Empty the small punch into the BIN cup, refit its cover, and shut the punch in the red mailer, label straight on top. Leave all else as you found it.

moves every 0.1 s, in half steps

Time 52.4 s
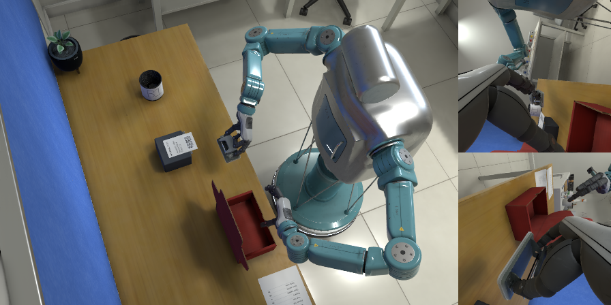C565 R524861429439576476538501407041t515511624i513589625m507544563e549840533 L553849366449579535480529406096t515512623i521397625m504394625e632792315

B481560504
Rt506555478i510440479 B482556504
Rt504544484i507442485m500501499 B484551504
Rt503536489i506447490m500501498 B486546503
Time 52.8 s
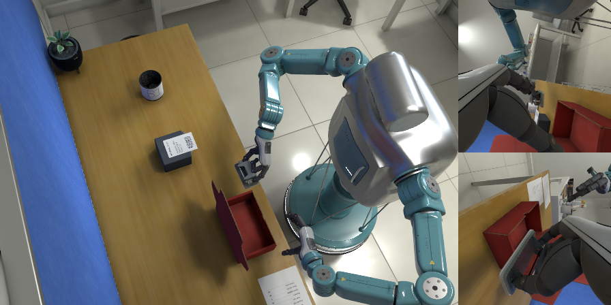C565 R539861406439576476539502408039t515516624i513594623m507545563e563840510 L569849343449579534481529406096t515512623i521397625m504394625e648792293

Rt501529493i505454494m500501498 B488540503
Rt500521496i503462497m500501497 B489533502
Rt501517498i501472499 B491526502
Rt501512499i501485500 L500500503 B494518501
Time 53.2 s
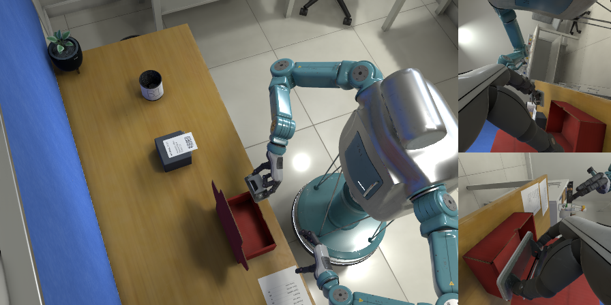C565 R547861393439576475540502408044t515508625i515588624m507546559e572840496 L578848331449579534482529406096t515512623i521397625m504394625e659792279

Ri500487500m500500501 B497511501
Rt501526497i501478499m500499503
Rt503544489i504459492m500498504
Rt506561476i508441479
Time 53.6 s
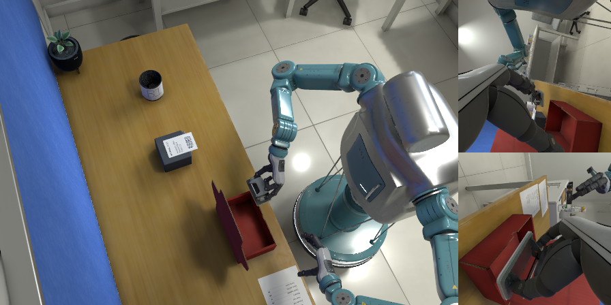C565 R548861392440576475540501408042t515510624i514588625m507545563e574840493 L578849329449579534482529406096t515512623i521397625m504394625e660792277

Rt506562474i508440477m500500501
Rt506560475
Rt505551480i507440481
Rt505540486i506443487m500501499
